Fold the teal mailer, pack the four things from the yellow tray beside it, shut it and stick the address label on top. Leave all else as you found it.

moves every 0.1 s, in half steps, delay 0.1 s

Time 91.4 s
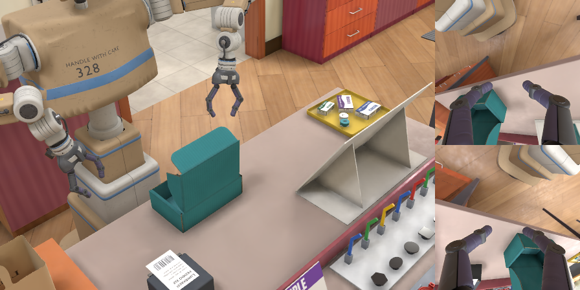C536 R401731523533594509540477589054t500464646i500535647e326661508 L493730607488594469592522531053t500535646i500465647e514651680

B511516466
B516523450
B521529438
B523532432
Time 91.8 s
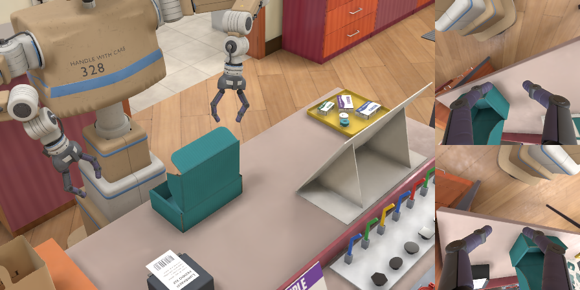C536 R397731523534594505552477583054t500464646i500535647e321661518 L500730594484594471596522519053t500535646i500465647e530652663

B524533429
B522531432
B520528439
B516522451
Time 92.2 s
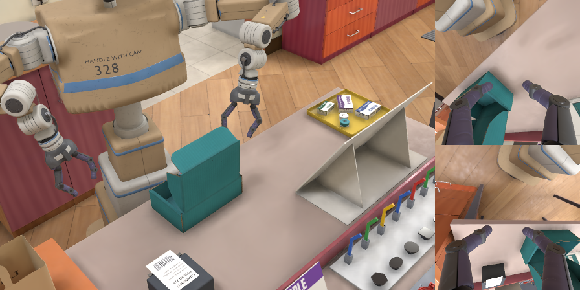C536 R392731524534594498566478571054t500464646i500535647e316661534 L506731574478594474597522500053t500535646i500465647e549651637

B510514469
B504507486
hold
L497496503
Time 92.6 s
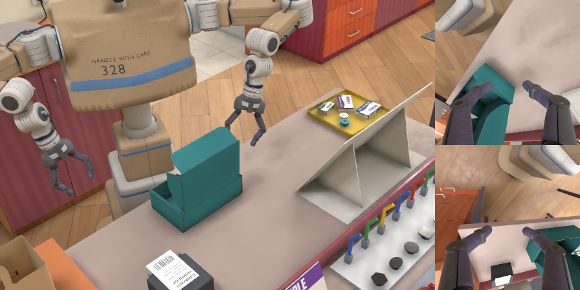C536 R390731525534594496570477567054t500464646i500535647e315661538 L507731568477594476597522494053t500535646i500465647e553651628

hold
hold
hold
hold
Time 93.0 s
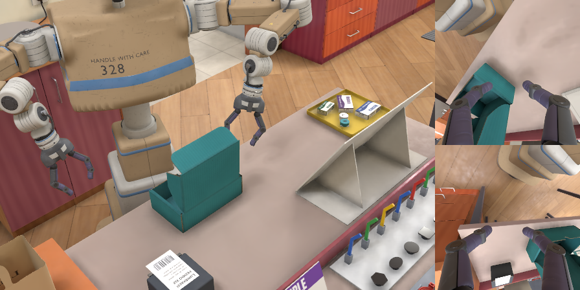C536 R390731525534594496570477567054t500464646i500535647e315661538 L507731568477594476597522494053t500535646i500465647e553652628

hold
L546502506498474491500t500512500i500488500
L594508512497446483500t500513500i500486500
L618510529496434481500t500511500i500489500
L615508545496436481500
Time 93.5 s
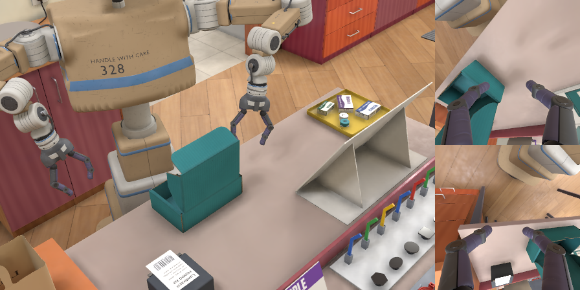C536 R390731525534594496570477568054t500464646i500535647e315661538 L519732569490595471597516517074t500546646i500455647e555653635

L611506563496438481500
L605504574498440481500
L598504586497440483500
L591504593497446483500
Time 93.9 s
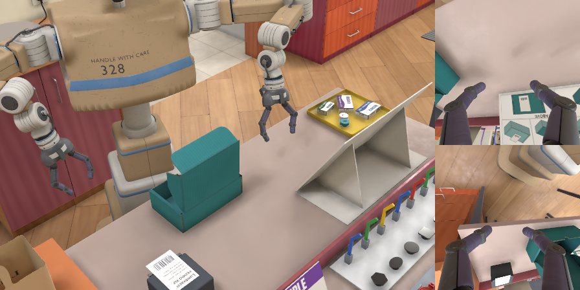C536 R390731525534594496570477568054t500464646i500535647e315661538 L540733580512594469585506552080t500549646i500452647e557655647

L583506600499458487500
L578506605500470492500
L572504612501482496500
L563504616500490498500
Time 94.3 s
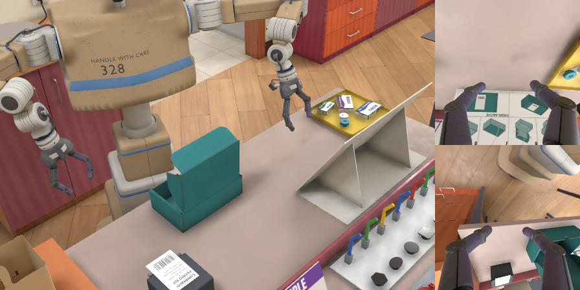C536 R390731525534594496570477568054t500464646i500535647e315661538 L558735600528592474566501575080t500549646i500452647e555661666

L559504615500494498500
L562506613500496498500e439498605
L566508614502496498500e438486587
L568512613502496498500e444488572
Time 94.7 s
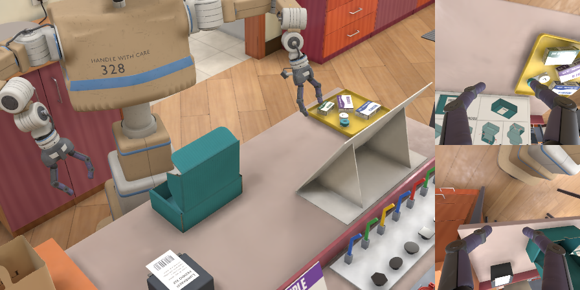C536 R390731525534594496570477568054t500464646i500535647e315661538 L571736623530592475561501579080t500549646i500452647e544666692

L565530608500494498500e449504555
Re502504498 L558544600e461510537
L536532563
L513512525
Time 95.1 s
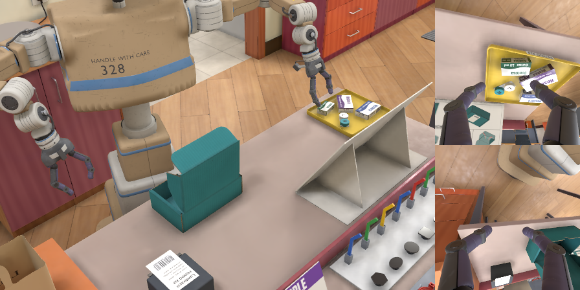C536 R390731525534594496570477567054t500464646i500535647e315662538 L585742645531592477559500581080t500549646i500452647e533665704

hold
hold
hold
L498496500
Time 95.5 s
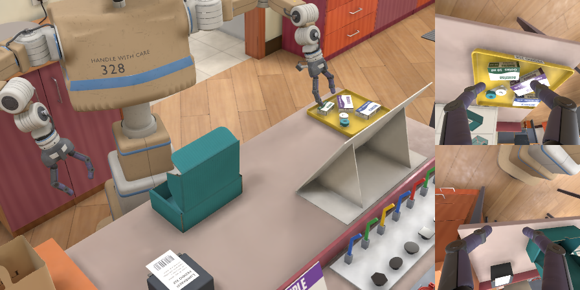C536 R390731525534594496570477567054t500464646i500535647e315662538 L587744648532592477559500581080t500549646i500452647e532665704

L498496498
L497496495
hold
hold
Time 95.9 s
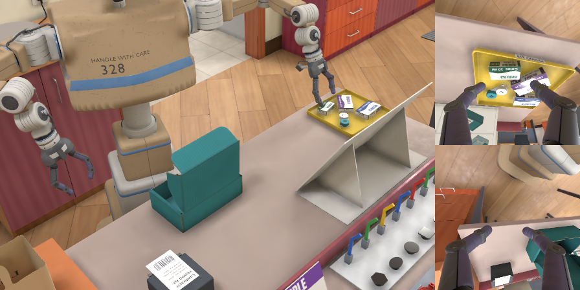C536 R390731525534594496570478568054t500464646i500535647e315662538 L587744647532592477559500581080t500549646i500452647e533665704

hold
L498508500498506500500t500499500i500501500
L497520497498510500500
L497528497500510500500
L498530500500504500500
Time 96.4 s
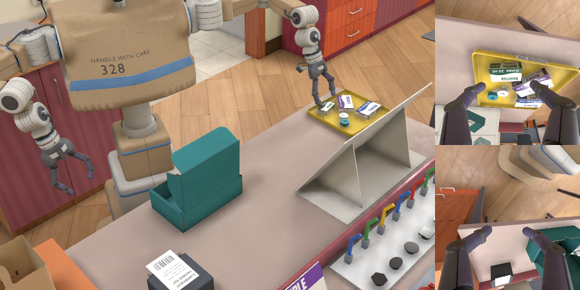C536 R390731525534594496570478568054t500464646i500535647e315662538 L587747647531592475562500578078t500548646i500453647e533666704

L498528500
L498524502
L498512502
hold
